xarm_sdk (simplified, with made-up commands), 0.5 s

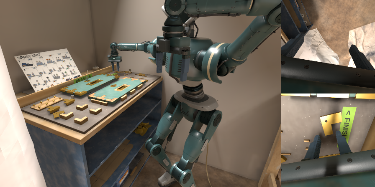R 153 -713 74, -1 1 -100, 70 -71 -1, 37. L 385 238 301, 0 0 -100, 0 100 0, 110. Base. Camera 779 650 461, -51 -77 -39, -84 55 -1
right.set_servo_cartesian([153.4, -712.6, 74.0, -179.4, 0.1, 44.5])
right.set_gripper_position(285)
left.set_servo_cartesian([385.1, 238.1, 300.8, -180.0, 0.0, -180.0])
left.set_gripper_position(850)
base.move(0.0, 0.0, 0.0)

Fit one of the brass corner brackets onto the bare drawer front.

right.set_servo_cartesian([154.7, -711.6, 52.7, -180.0, 0.3, 44.6])
left.set_servo_cartesian([384.9, 238.0, 301.1, -180.0, 0.0, -180.0])
